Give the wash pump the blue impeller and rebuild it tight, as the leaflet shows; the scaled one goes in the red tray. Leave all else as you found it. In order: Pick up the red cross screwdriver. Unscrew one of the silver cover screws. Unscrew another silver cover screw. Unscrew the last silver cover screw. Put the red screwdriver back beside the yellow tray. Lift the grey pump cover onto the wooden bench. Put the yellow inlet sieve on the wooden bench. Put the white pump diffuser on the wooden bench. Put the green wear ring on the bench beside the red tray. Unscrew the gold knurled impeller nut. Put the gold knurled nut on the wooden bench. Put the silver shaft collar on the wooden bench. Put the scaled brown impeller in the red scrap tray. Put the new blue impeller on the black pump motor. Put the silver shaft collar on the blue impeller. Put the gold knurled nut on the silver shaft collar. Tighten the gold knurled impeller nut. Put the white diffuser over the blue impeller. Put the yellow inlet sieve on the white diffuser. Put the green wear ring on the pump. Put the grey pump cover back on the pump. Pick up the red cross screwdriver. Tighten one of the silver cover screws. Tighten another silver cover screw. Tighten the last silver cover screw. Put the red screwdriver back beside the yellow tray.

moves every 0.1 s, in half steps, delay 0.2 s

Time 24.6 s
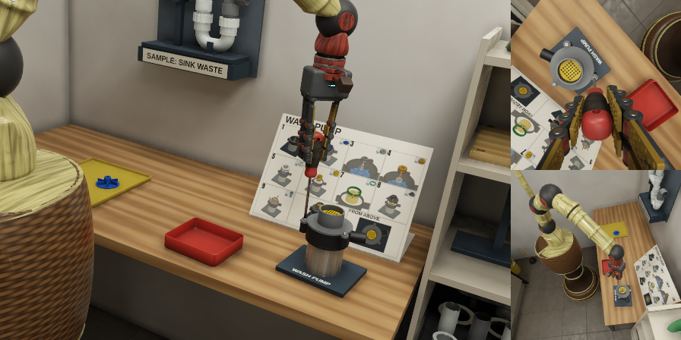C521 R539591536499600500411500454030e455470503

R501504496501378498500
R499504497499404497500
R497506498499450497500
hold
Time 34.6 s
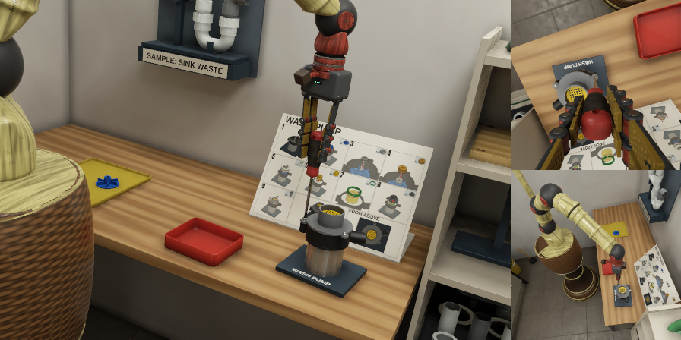C521 R540591537500600500418500558030e455469503

R496502495500378500500
R496502495500376500500
R496502495500376500500
R496502495500378500500
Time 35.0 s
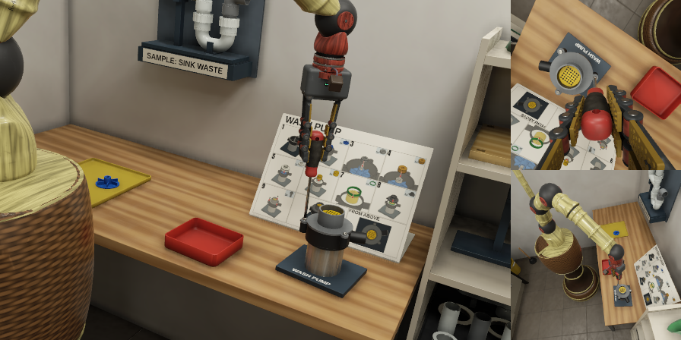C521 R539591536500600500403500475030e455469503

R496502495500378500500
R498502496498376499500
R498502496500384500500
R498502496500426500500
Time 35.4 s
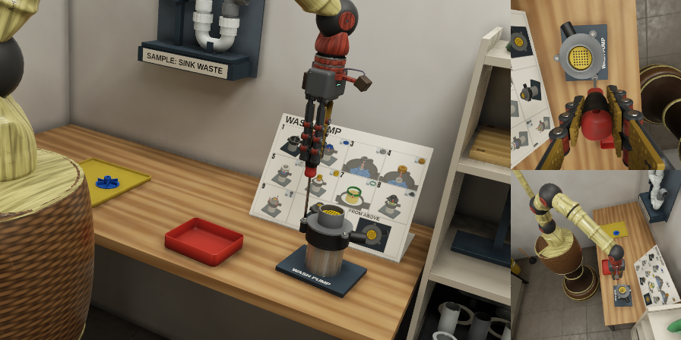C521 R540591536500600500457500410030e455469503

R497502498500470500500
hold
hold
R495496497
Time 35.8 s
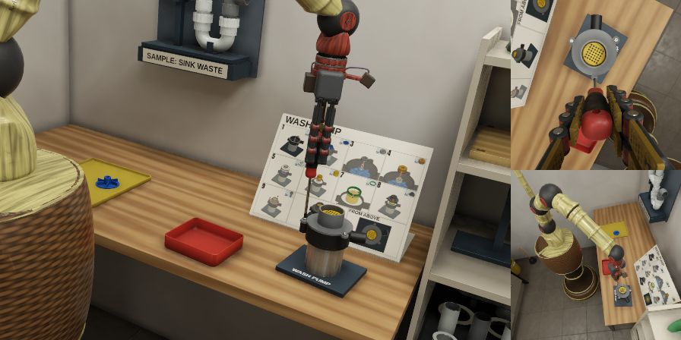C521 R540591536499600500499500400030e455469503

R495490497498506499500
R494488498498546499500
R496490499498592499500
R494494501500616500500
R494496501500620500500
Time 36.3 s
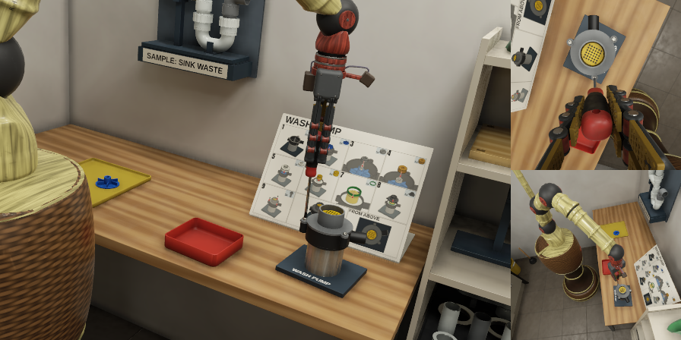C521 R540590535500600500486500401030e455468503

R496496502500620500500
R496496502500620500500
R496496502500620500500
R496496502498620499500
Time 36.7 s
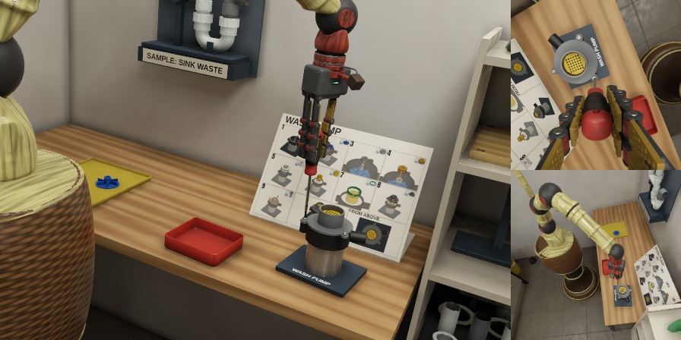C521 R539590536500600500417500445030e454468503

R499496502498622499500
R499496502500622500500
R500496500500620500500
R501494498500620500500
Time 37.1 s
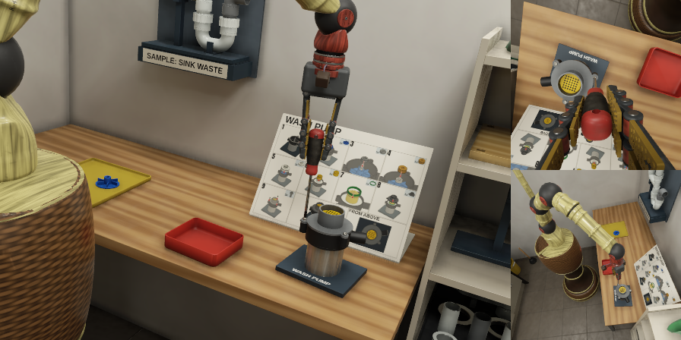C521 R539590537500600499404500528030e454468503

R501494498500620500500
R500496500501622498500
R498496499498622499500
R499494497500620500500
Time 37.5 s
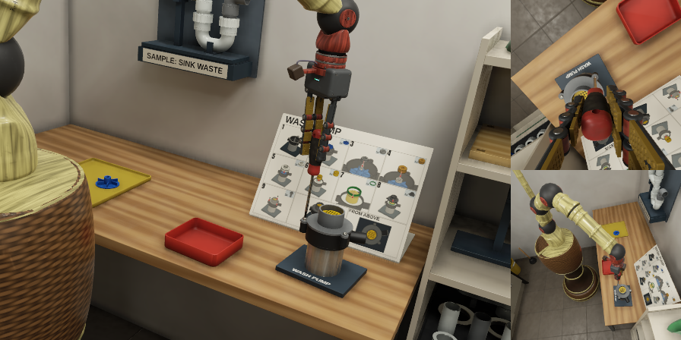C521 R540590537499600500459500591030e455469503

R499494497500620500500
R499496497500620500500
R499496497498620499500
R498496496498622499500
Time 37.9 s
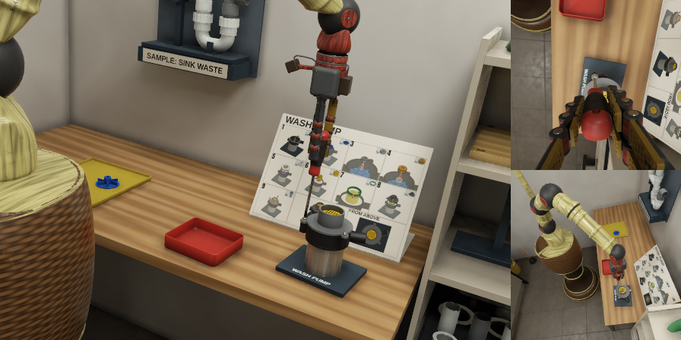C521 R541590537499600500543500590030e455469503

R498494496499622497500
R496496495501612498500
R498502496500572500500
R497510498500520500500
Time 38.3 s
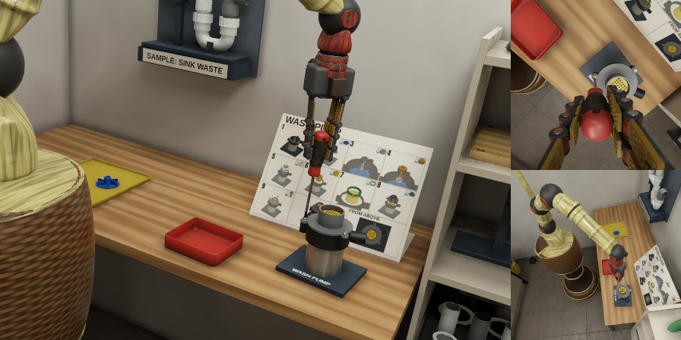C521 R541590536500600500597500525030e455469503

R497508501500456500500
R496502502500408500500
R496502502501384498500
R494502501501378498500
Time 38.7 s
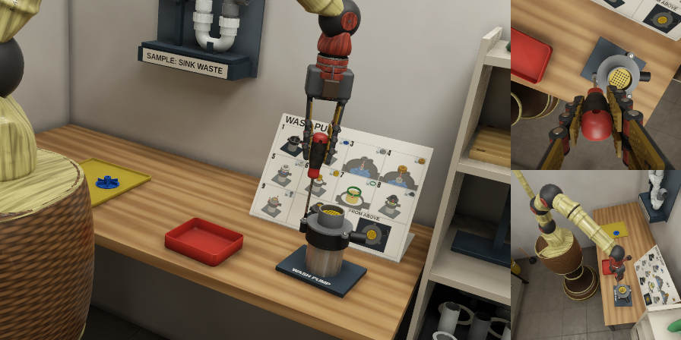C521 R541591536500600500600500506030e456470503

R494502501500378500500
R494502501500376500500
R494502501500376500500
R493502500500378500500
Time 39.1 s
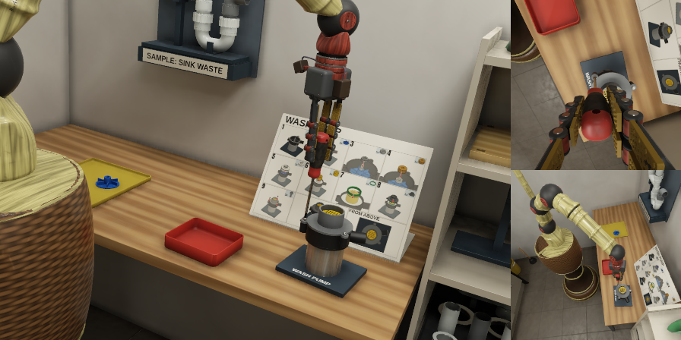C521 R541591537500600500563500578030e456470503

R494502498500378500500
R492502497502376501500
R492502497502376501500
R492502497500378500500
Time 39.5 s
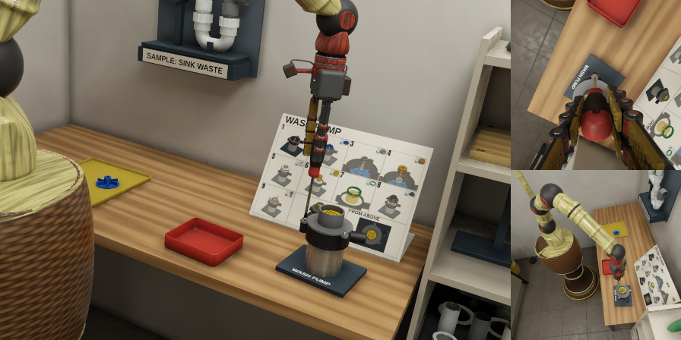C521 R540591537500600500481500598030e456469504

R492502497500378500500
R493502495500376500500
R495502494500376500500
R495502494500378500500
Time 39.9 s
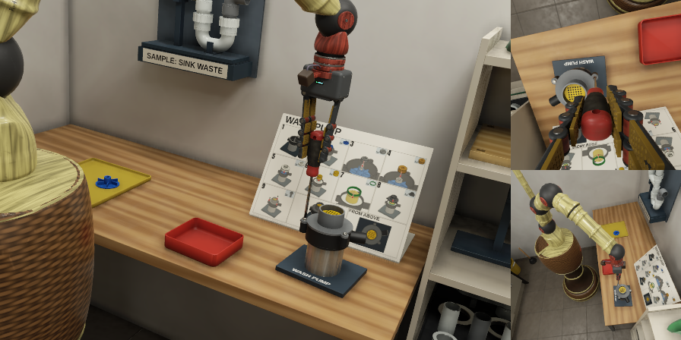C521 R540591537500600500413500549030e455469503

R496502495500378500500
R496502495500376500500
R496502495498376499500
R496502495499378497500
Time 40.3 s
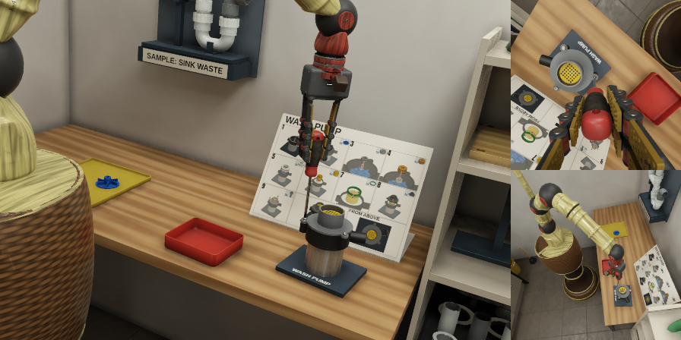C521 R539591536500600500406500465030e455469503

R498502496501378498500
R498502496500384500500
R497502498498424499500
R497502498
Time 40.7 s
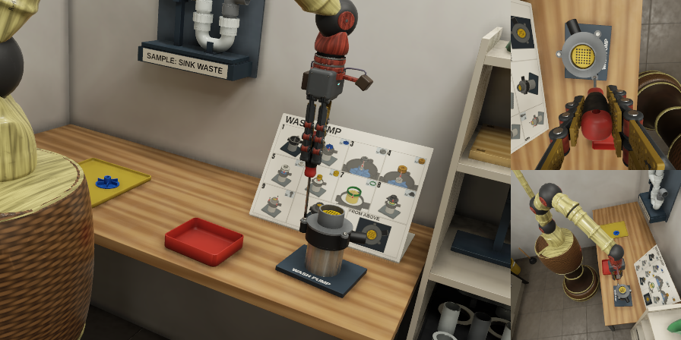C521 R540591536500600500467500406030e455469503

hold
R497502498500498500500
hold
hold
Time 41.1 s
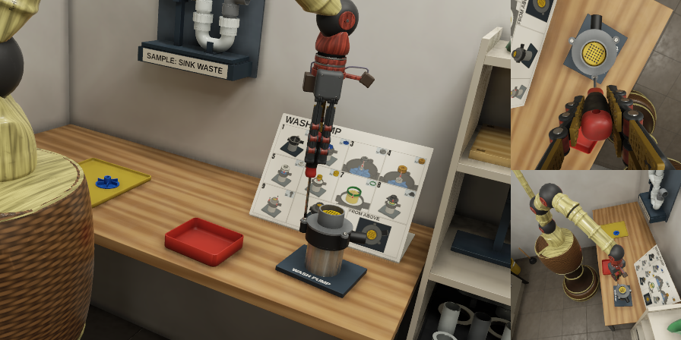C521 R540591536500600500499500400030e455469503

R494494498
R494488498499506497500
R494488498498548499500
R496490499500592500500
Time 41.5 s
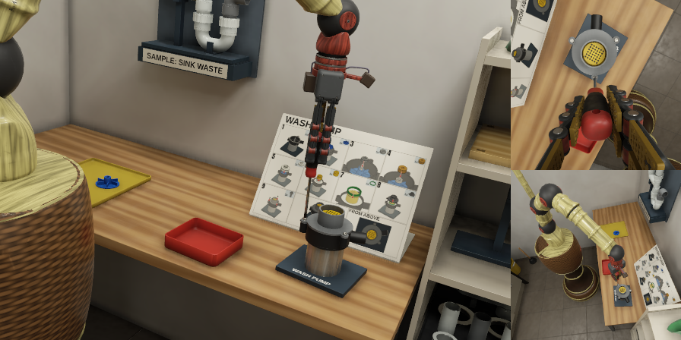C521 R540591536500600500499500400030e455469503

R496496499500616500500
R497496501500620500500
R496496502500620500500
R496496502500620500500
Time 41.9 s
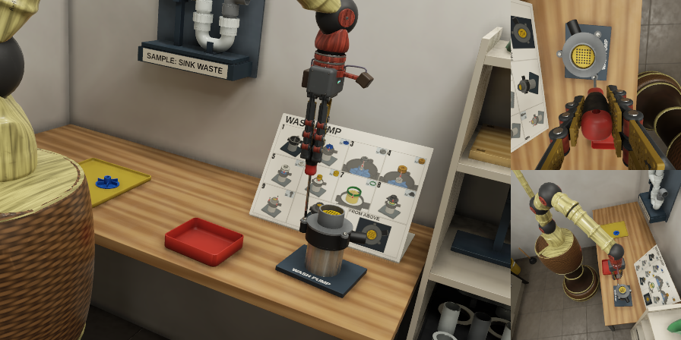C521 R540590536500600500447500415030e454468503

R496496502498620499500
R496496502500620500500
R499496502500620500500
R500496500500622500500
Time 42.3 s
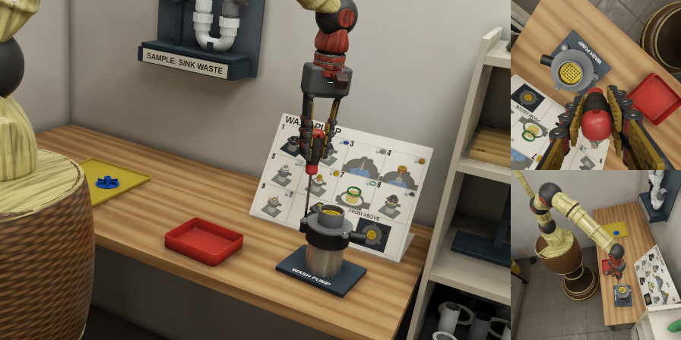C521 R539590536500600500401500485030e454468503

R500496500500622500500
R500496500500620500500
R498494499500620500500
R498494499500620500500
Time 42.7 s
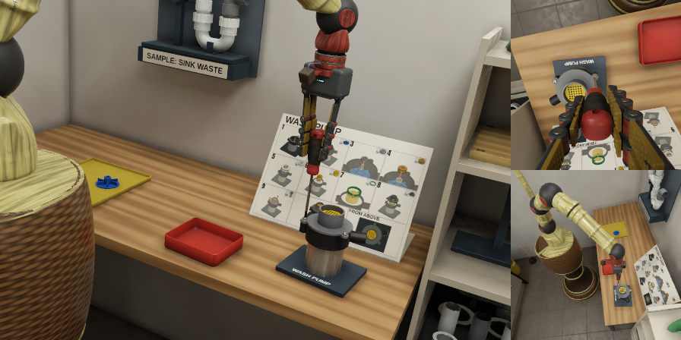C521 R540590537500600500425500566030e455469503

R501494498498622499500
R501496498498622499500
R499496497500620500500
R499496497501620498500
